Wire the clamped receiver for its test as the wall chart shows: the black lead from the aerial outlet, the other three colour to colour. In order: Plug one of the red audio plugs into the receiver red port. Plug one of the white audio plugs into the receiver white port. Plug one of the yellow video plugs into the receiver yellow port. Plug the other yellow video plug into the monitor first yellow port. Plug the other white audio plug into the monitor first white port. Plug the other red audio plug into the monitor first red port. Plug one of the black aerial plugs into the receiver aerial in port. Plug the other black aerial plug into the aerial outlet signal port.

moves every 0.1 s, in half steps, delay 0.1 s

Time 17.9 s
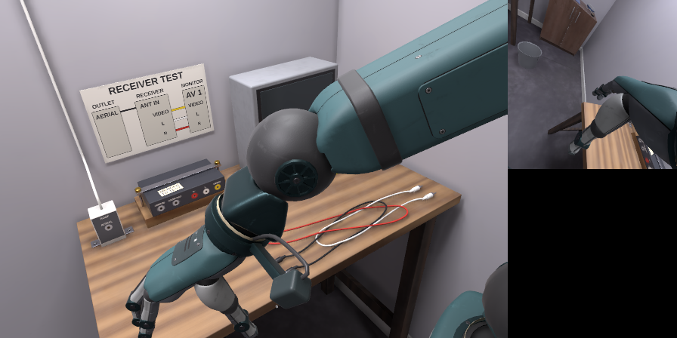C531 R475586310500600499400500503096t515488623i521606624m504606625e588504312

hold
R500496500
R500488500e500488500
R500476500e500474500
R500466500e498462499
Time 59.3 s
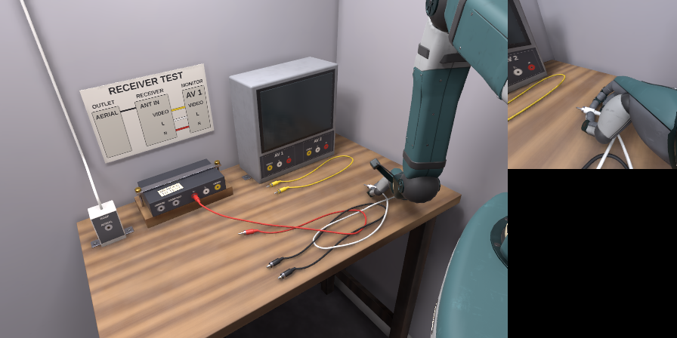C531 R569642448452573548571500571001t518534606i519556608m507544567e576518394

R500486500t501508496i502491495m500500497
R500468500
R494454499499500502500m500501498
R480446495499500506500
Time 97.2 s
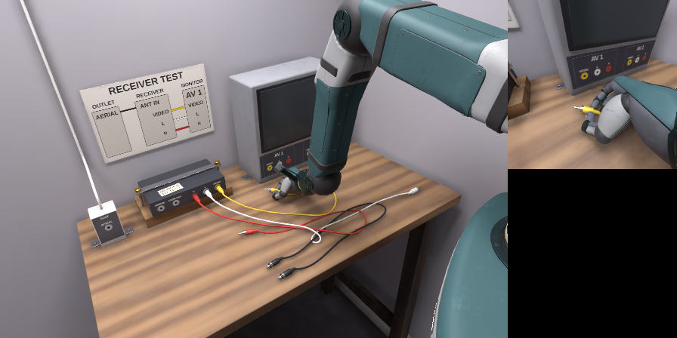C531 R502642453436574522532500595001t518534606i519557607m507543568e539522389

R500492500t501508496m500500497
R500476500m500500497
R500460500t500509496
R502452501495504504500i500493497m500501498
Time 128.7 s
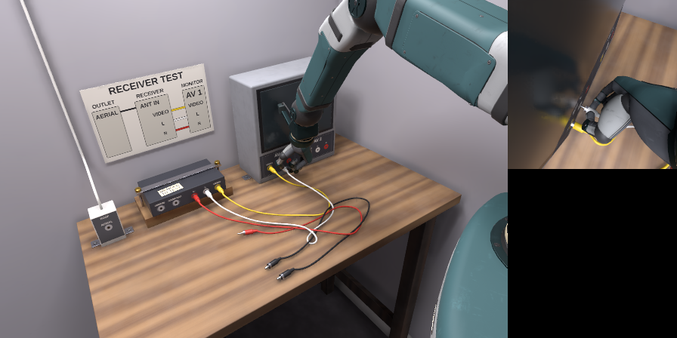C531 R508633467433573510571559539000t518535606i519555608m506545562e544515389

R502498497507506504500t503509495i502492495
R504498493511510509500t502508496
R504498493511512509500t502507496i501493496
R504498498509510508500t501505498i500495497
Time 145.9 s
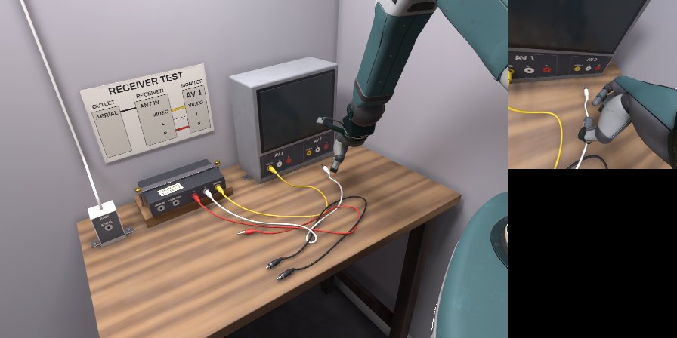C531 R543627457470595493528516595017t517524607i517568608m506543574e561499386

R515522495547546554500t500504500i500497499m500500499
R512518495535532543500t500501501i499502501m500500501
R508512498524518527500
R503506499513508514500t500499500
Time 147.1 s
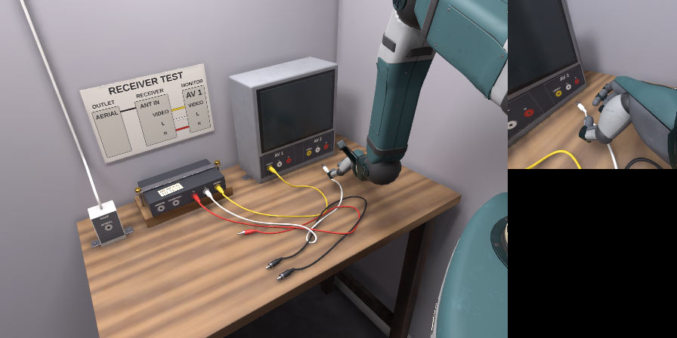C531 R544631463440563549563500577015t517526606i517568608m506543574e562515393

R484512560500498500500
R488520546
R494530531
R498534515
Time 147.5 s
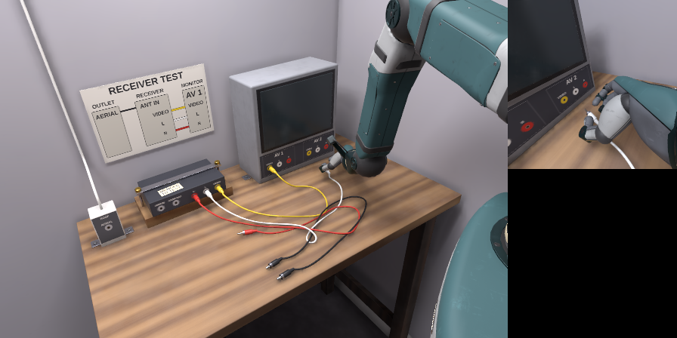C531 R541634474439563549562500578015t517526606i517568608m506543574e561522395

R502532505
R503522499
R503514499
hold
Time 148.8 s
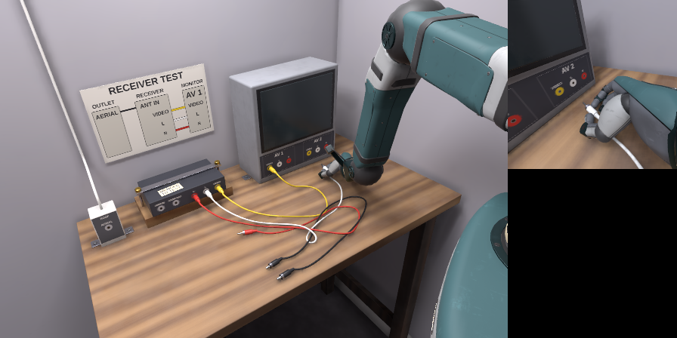C531 R541642477439563549562500578006t518531606i518561608m506543574e561529396

Rt500499500i501497500
Rt500501499i500498498m500500499
Rt500503498i500498497m500500497
hold
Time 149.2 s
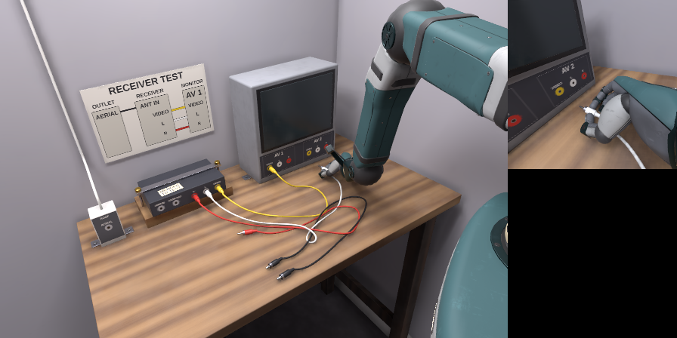C531 R541642477439563549562500578004t517531606i519557608m506543574e561529396

Rt501504499i501497499m500500497
Rt500501500i500497500m500500497
Rm500500497
Rm500500497
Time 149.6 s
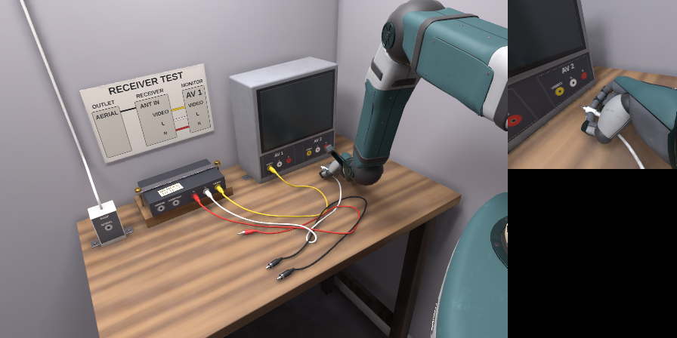C531 R541642477439563549562500578002t518534606i519557608m506544571e561529396

Rm500500497
hold
hold
Rt500504498i501495497
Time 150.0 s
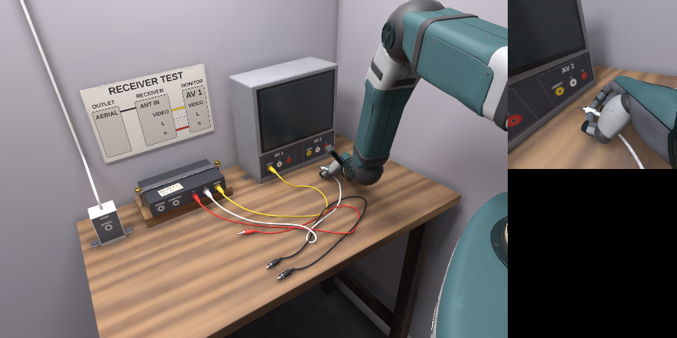C531 R540642477439563549562500578002t518534606i518557609m506544567e561529396

R500500500t501509495i502491494
R500498500t502512494i503488492m500500498
R500492500
R500476500t502513494i503487492m500501497
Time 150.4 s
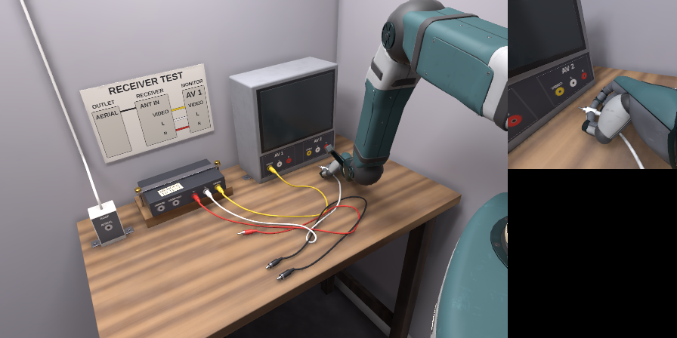C531 R541641477439563549562500578000t518535605i518556608m506544566e561529396

R498462499t501509497i502490495
R492450493495502504500t501508497i502491495m500501498
R480448486485504510500
R459460475471506518500t502509496i502490494
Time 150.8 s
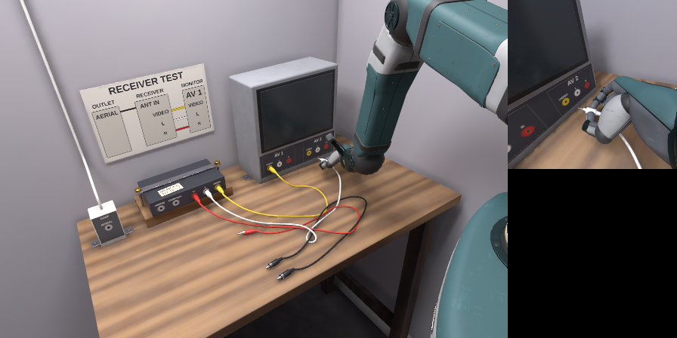C531 R540633476438562548563504578001t517535606i519556608m506545563e560521395

R440478464460512526500
R427492454450516527500t502511495i502488493
R420498450447520525500t502513494i503487492
R422502456449522521500t502514492i503485490
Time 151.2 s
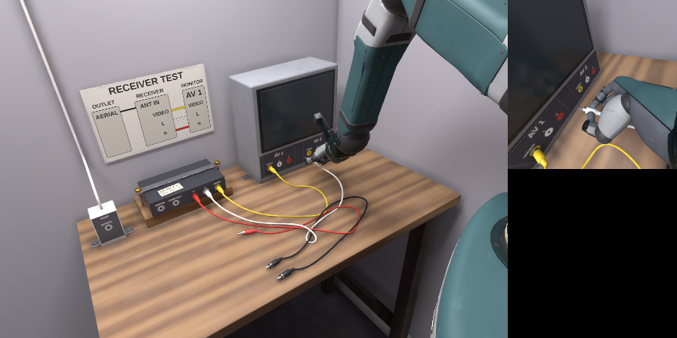C531 R526629467430563535567538564001t517535606i519556608m506545563e555509390

R430506465455520514500t503516491i503484489
R446510485468514507500t503518489i504482487
R460512505482506504500t503518490
R475514511493502501500
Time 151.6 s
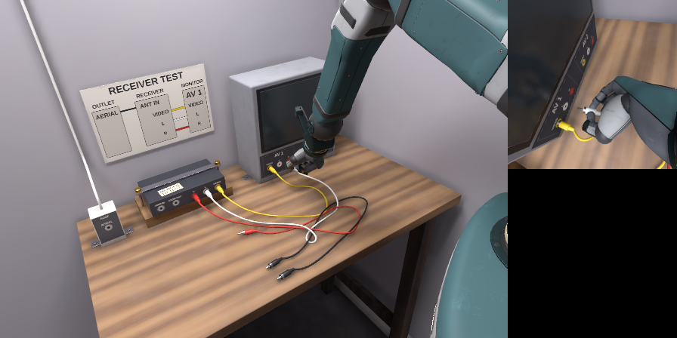C531 R514630461429564527569558543001t517535606i519556608m506545563e547506386

R490510510t503514492i503485490
R496504507t502510495i502489493m500500499
Rt502508496i502491494
hold
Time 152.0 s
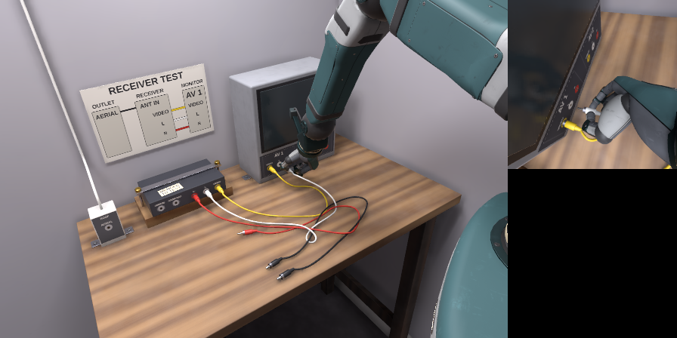C531 R511632463428565526569560540001t517535606i519556608m506545562e545510387

hold
R496500502501506503500
R494500506502512508500
R493500508503514511500
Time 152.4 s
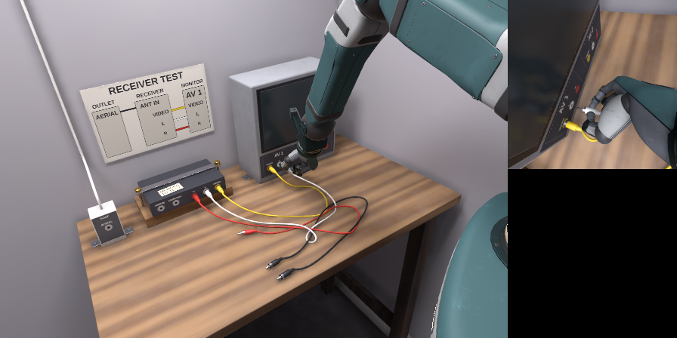C531 R510632464428564528569561539001t518535606i520556609m506545562e545510387

R493500508504512509500
R493500508503508506500
R495500509
R495498509
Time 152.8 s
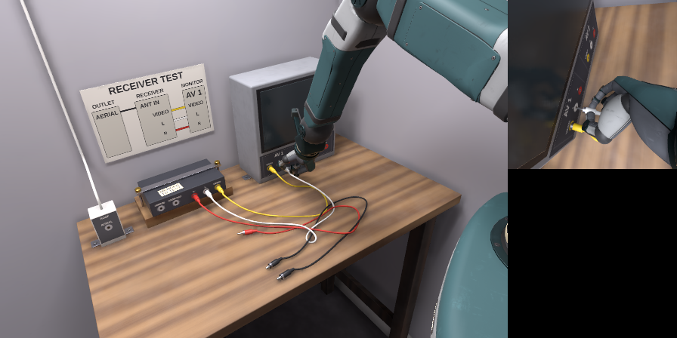C531 R509632466427559535568565535001t518535606i520556609m506545562e544511388

R496500507
R496498507t503510496i501489493m500500501
R496498507t503512495i501487492
Rt503513493i501485490
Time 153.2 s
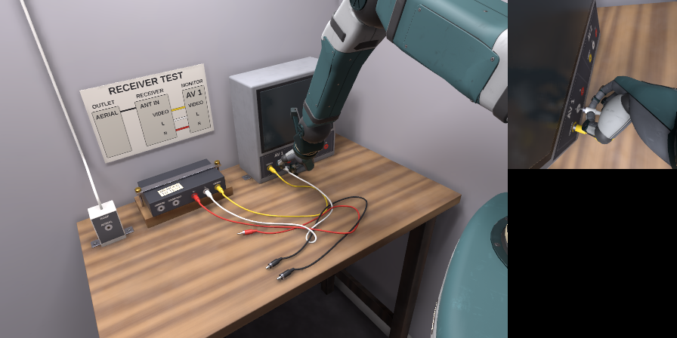C531 R508632467427559535568565534001t518535606i520556609m506545562e544512388

Rt503515492i502484489
Rt504517490i503482487
Rt504518490
hold
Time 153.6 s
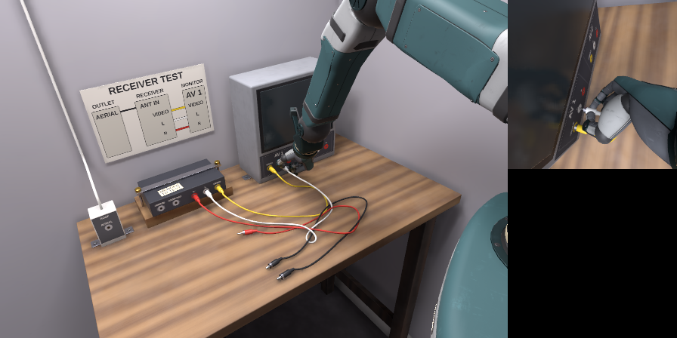C531 R508632467427559535568565535001t517535606i519556608m506545563e544512388

hold
hold
hold
R500500500496496495500
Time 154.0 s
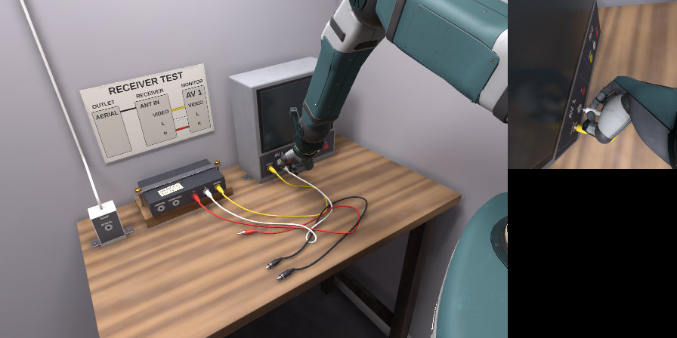C531 R508632467427559535568565535000t518535606i518556608m506545563e544512388

R500498500493492492500t503514493i503485490
R501498498490488490500t503510496i502489493
R501498498488486489500t503507497i502491494
R500498500492490491500t502506498i501492495
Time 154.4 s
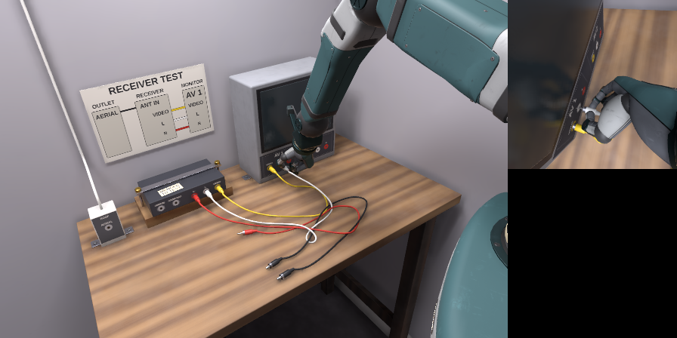C531 R508632467428564528569563535000t518535606i519556609m506545563e544512388

R498500503t501504498i500493495
R498502503498498499500t501503499i500495497
R496500502
Rt501503499
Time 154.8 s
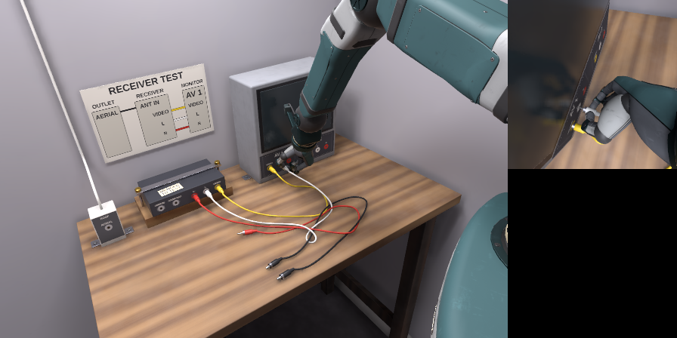C531 R508632467430568522570561536001t519534606i519556608m506545563e545512388

hold
Ri501496498m500500501
hold
Rt501504498i501495497m500499502
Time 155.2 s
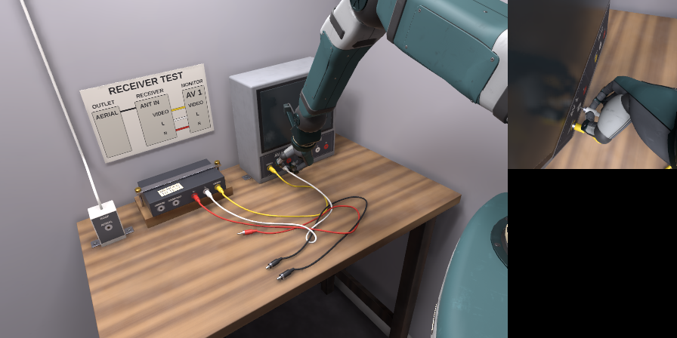C531 R508632467430568522570561536002t519534606i519556608m506545563e544512388

R497500505t501510496i502489494m500499503
R495500509t502516491i503484489m500499502
R494498510t502518490i503482487m500500499
R491496511t503518490i503481486m500501498
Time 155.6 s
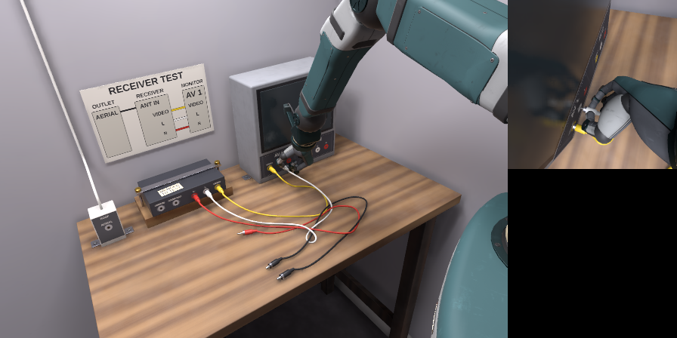C531 R508632468430568522570562536000t518535606i520556608m506544566e544513388

R492498509m500501498
R491498511i504481487
R490498513m500500499
hold
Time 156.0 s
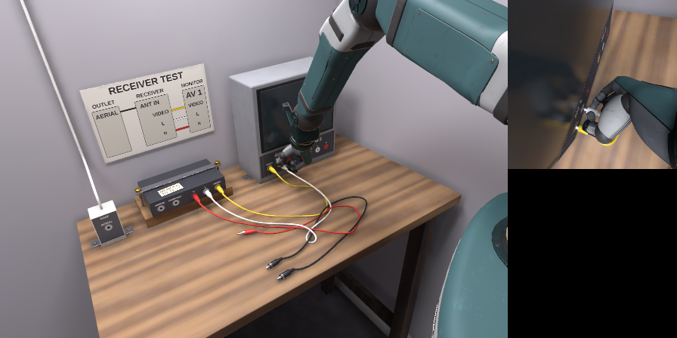C531 R507632468430568522570562536000t517535606i519556608m506545564e544514388

R492496514
hold
R492498514
hold
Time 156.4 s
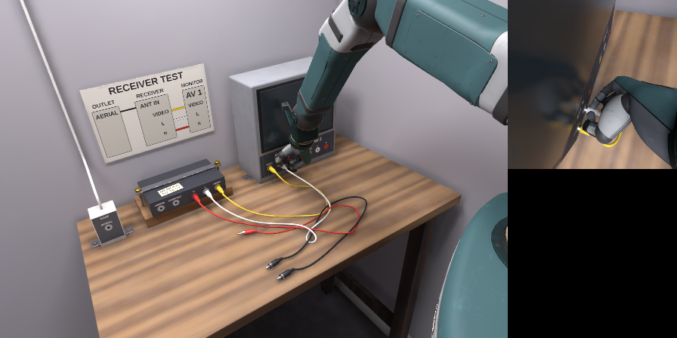C531 R507632469430568522570562536000t517535606i519556608m506545563e544514389

R492498509
hold
hold
R491496511
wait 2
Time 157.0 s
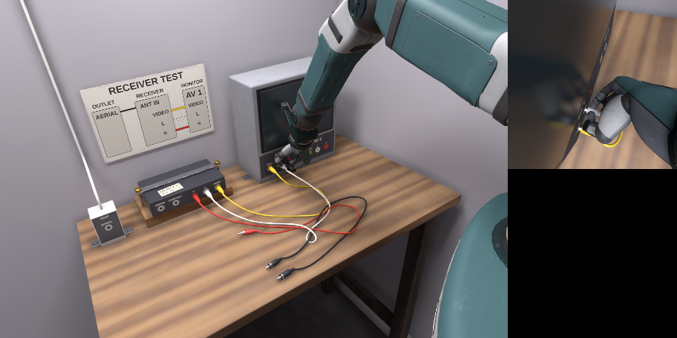C531 R507632469430568522570562536000t517535606i519556608m506545563e544515389

R494498506
R498498503
R501498498
R501498494
hold
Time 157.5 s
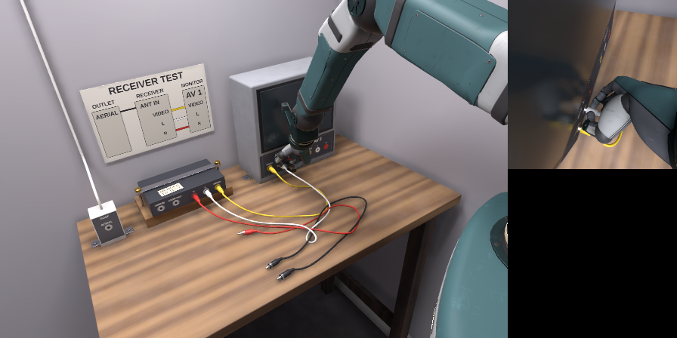C531 R507632469430567522570562536000t518535606i519556609m506545563e544514389

hold
hold
Rt502509496i502489494
Rt499500500i500499500
Rt500498500i500502500
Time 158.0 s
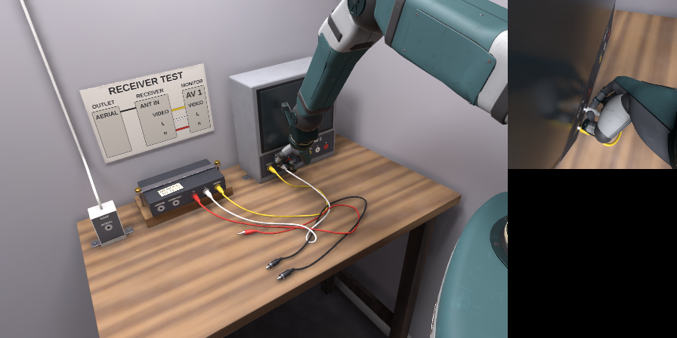C531 R507632469430568522570562536000t519536606i519556609m506545563e544514388

R501500498t500495500i499504499
Rt500492501i499510499m500499503
Rt499493501i498509498m500499507
Rt499497500i499505499m500498507
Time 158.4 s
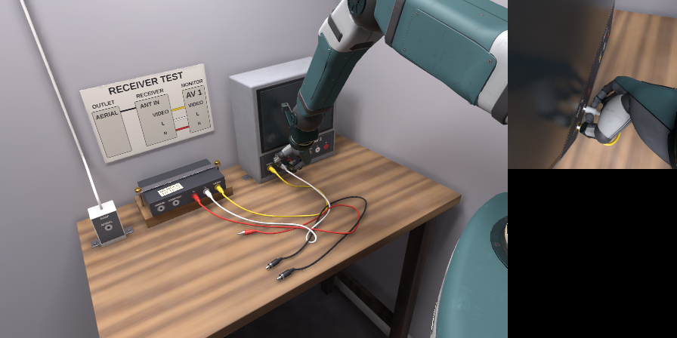C531 R507632469430568522570562536010t518529607i518564608m506544565e544514388

Rm500500506
R503498499i500499500m500500505
R507494495500502500500t500501500
R516486488
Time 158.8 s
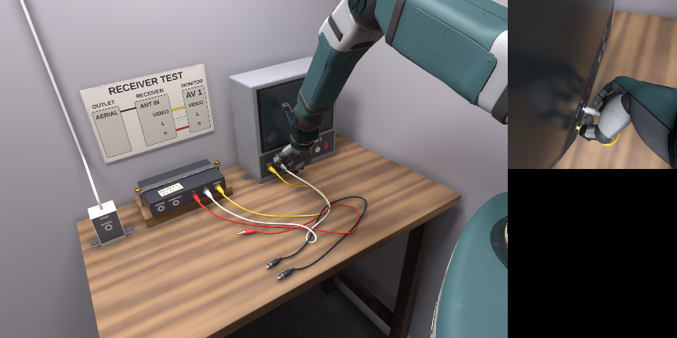C531 R507631468430568522570562536012t517528606i517566607m506543573e544514388

R526476483500504500500
R528466470503500499500
R526460455505494498500
R507470439515480495500
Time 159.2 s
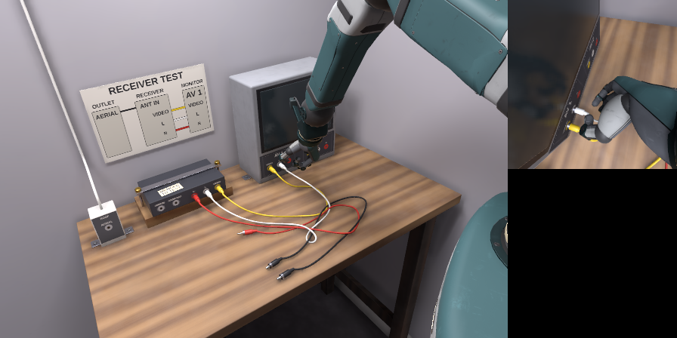C531 R513626463430567523570561537011t518529607i517566607m506543574e547506386

R475490423528460491500
R445510411542444487500
R426522403548434484500
R418528401552432481500
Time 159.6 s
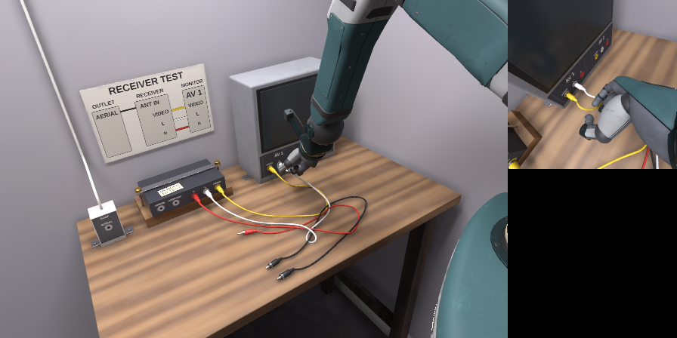C531 R506624446428568516557543570011t518529607i517566607m506543574e544498381

R419530403555434481500
R430526417548446484500
R449518441534464489500
R467510465519480495500
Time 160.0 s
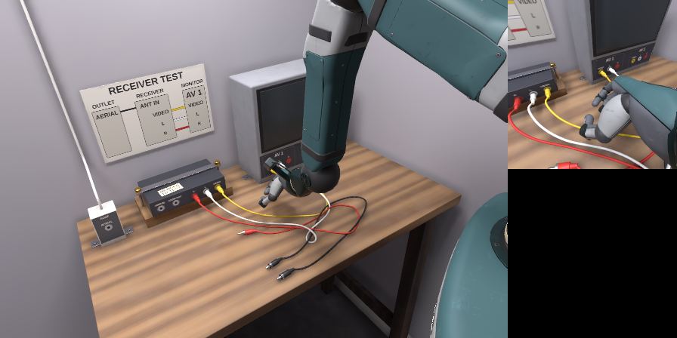C531 R492630428433573511523506597011t518529607i517566607m506543574e533505379

R484504484507492499500
R492502493502498501500
hold
hold
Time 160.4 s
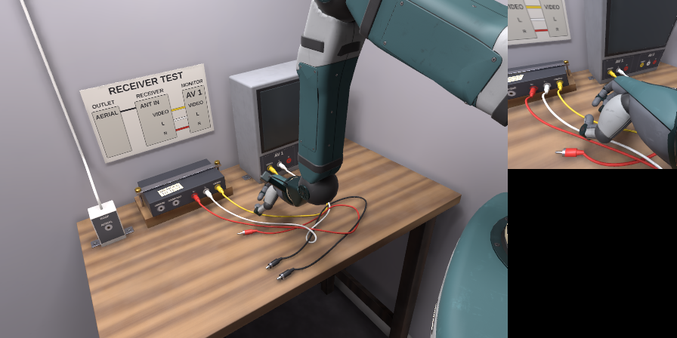C531 R489631425433573511517500599011t518529607i517566607m506543574e530507379

R500500500
R498500499
R494502490500498500500
R488506477500496500500
R480510459500492500500
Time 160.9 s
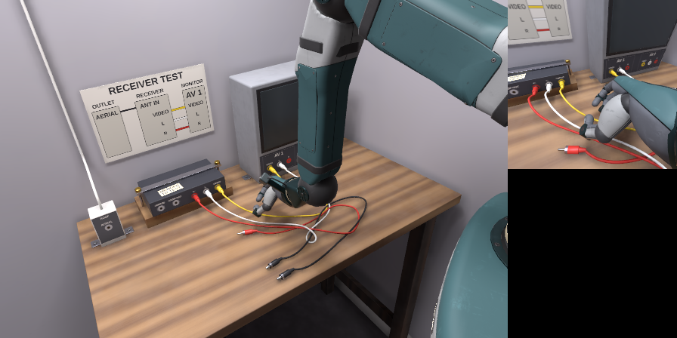C531 R489631424433573511516500599011t518529607i517566607m506543574e529507378

R474512444500488500500
R475522447500488500500
R479530460500492500500
R487536479500496500500
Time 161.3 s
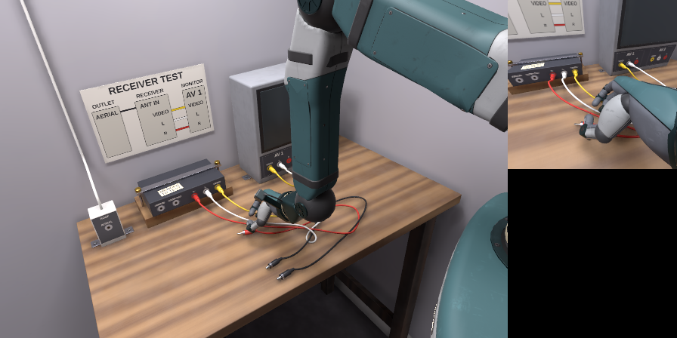C531 R483635413432573506508500600011t518529607i517566607m506543574e524510376

R493536492
R499528497
R501516498500500500500
R500506500
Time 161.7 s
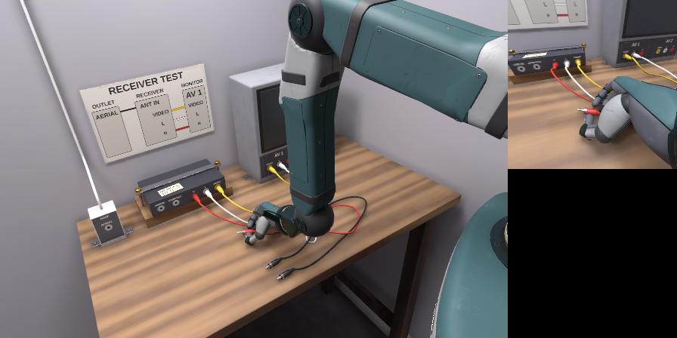C531 R482642411432573505507500600011t518529607i517566607m506543574e521517377

Rm500500501
hold
Ri500499501m500501501
hold
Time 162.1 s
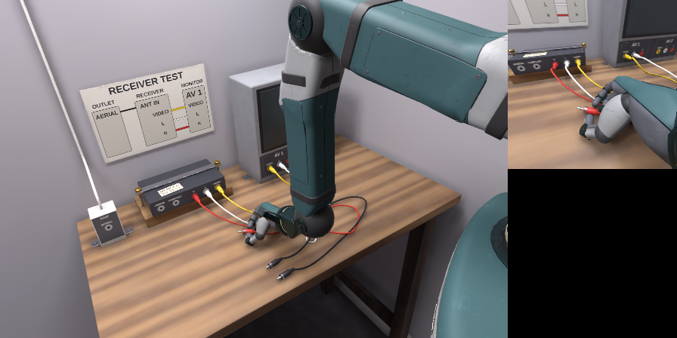C531 R482642411432573505507500600011t518529607i517566607m506543574e521517377

Rt500505500i500495501
Ri501495500
R498502499i501494500
Ri501494499
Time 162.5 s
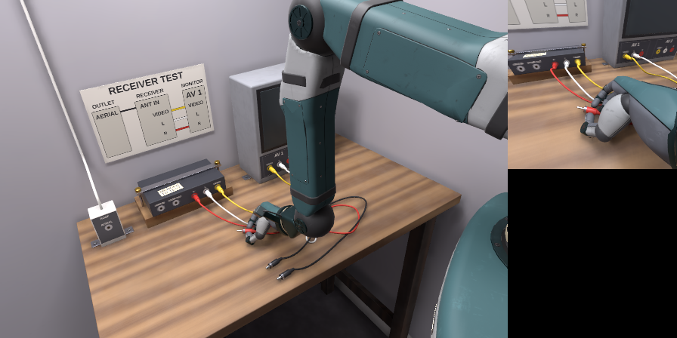C531 R482642411432573505507500600006t518533607i518563609m506543574e521517377

R499502497i501494499
Rt500501499i500494499
Rt500502500i500494500
Rt500500499i500498499
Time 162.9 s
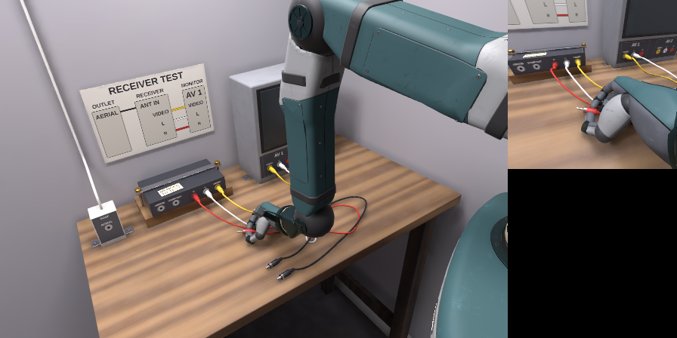C531 R482642411432573505507500600002t517534607i518558608m506544574e521517377

Rt501503498i501496497m500500497
Rt501504498i501495497
Rm500500497
Rm500500497
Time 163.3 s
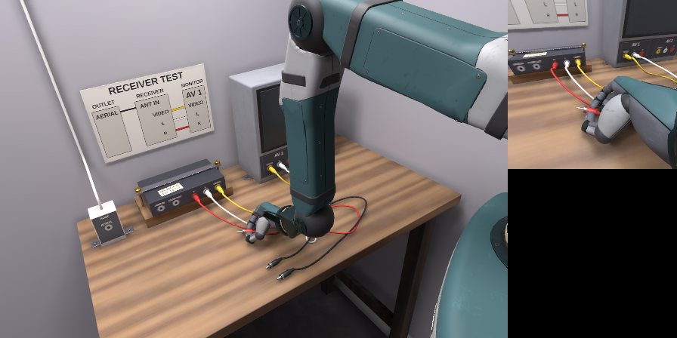C531 R482642411432573505507500600002t518534606i519556608m506544572e521517377

Rm500500497
Rm500500497
hold
Rt500504498m500500497
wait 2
Rm500500497
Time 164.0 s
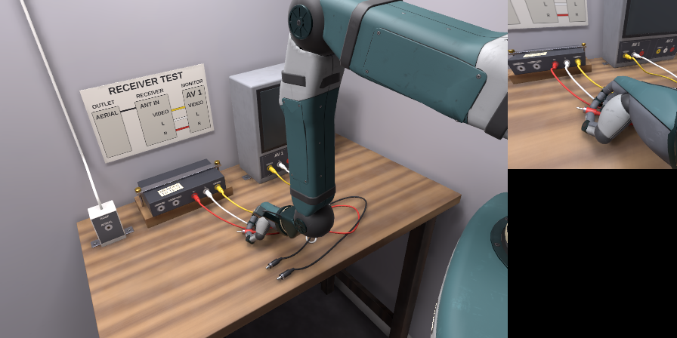C531 R482642411432573505507500600002t518534606i519556608m506545567e521517377

Rt501509496i502492496m500500499
Rt502515492i503487492
R500498500t502519488i503483488m500500499
R500496500t502519488m500500498
R500486500
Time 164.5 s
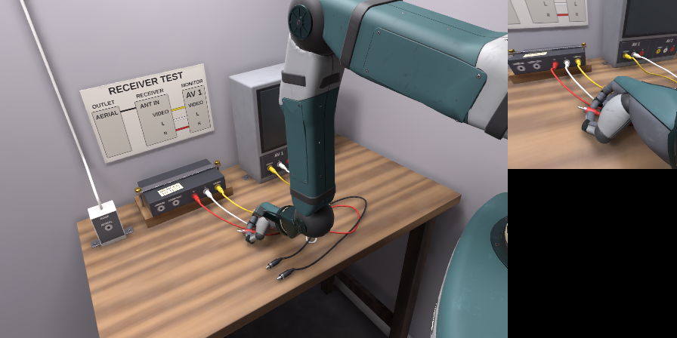C531 R482642411432573505507500600000t518535606i519556608m506545566e521517377

R500470500t501515491i502485491m500500498
R503454506499502502500t501511494i502489494m500501498
R510446515495508502500t500509495i501491495
R525452533486516504500m500500499
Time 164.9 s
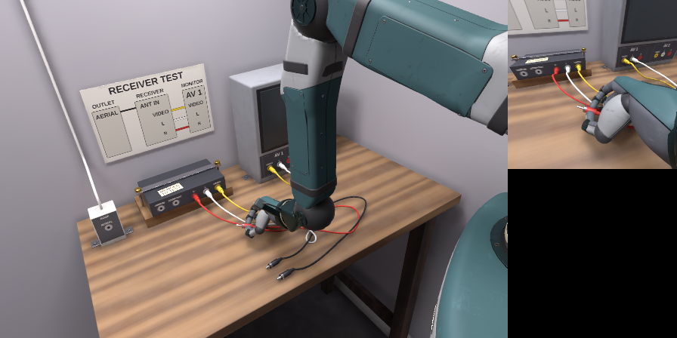C531 R483637411432573505507500600000t518535606i520556608m506545563e522511376

R542470556478528506500
R558486577471538507500
R568494591467544509500t501510495i502490495m500500501
R574500597466548511500t501512493i502489493
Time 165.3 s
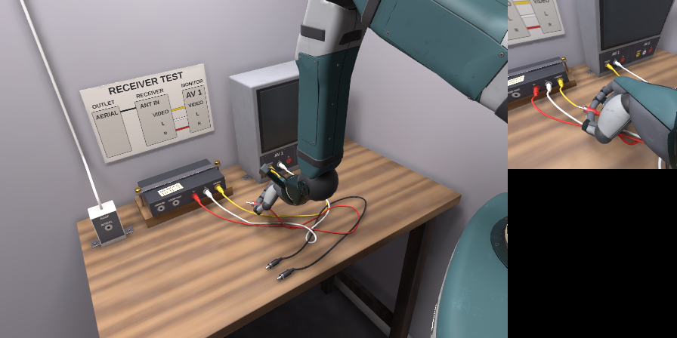C531 R491629422430571507526516595001t518535606i519556608m506545562e531502377

R575500598466548511500t501514492i501487492
R577500599466550511500t502516491i501485491
R577500599469550510500t502517489i502484489
R573502594472546509500t502519488i503482488
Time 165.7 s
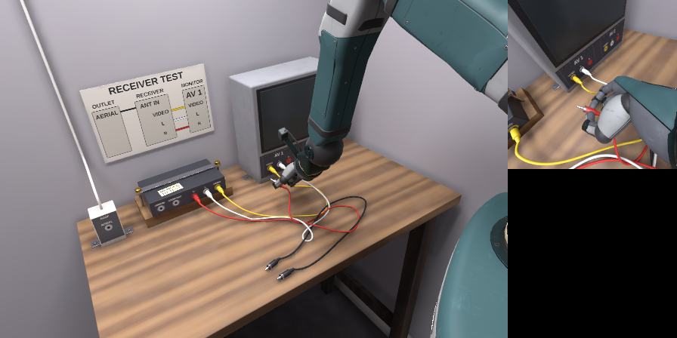C531 R505629443428568516555541573000t518535606i519556608m506545563e542501382

R565504588475540507500
R547508575483530506500
R523512557489518503500
R506516538495508502500
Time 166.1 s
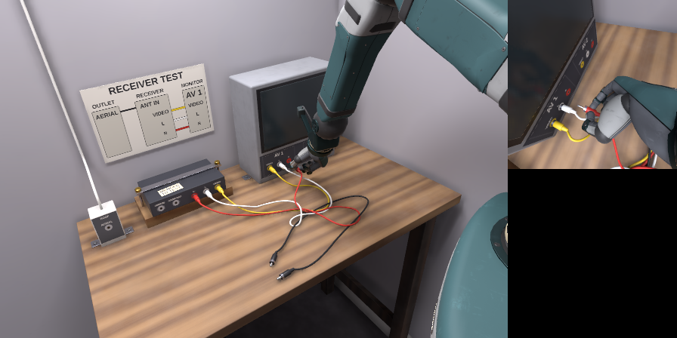C531 R518629462430567525569556545000t518535606i519555608m506545563e549506387

R501512523t502518490i503483489
R500506512t502519489i504483488
R500502504t502515491i503486491m500500499
Rt501511494i502489494
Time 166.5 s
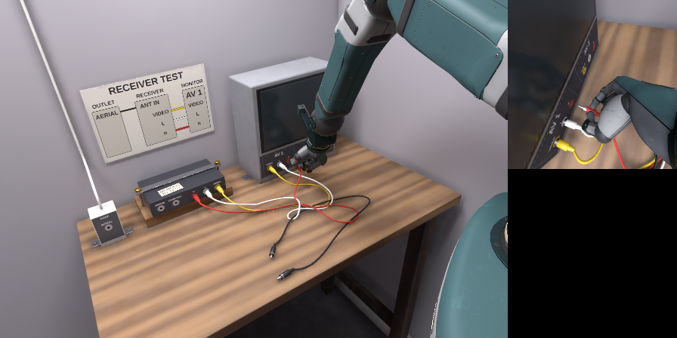C531 R518632467430567526571558541000t518535607i519555608m506545563e549511389

R500500500t501509495i502491495
hold
R498500503494500499500
R493502508484498496500
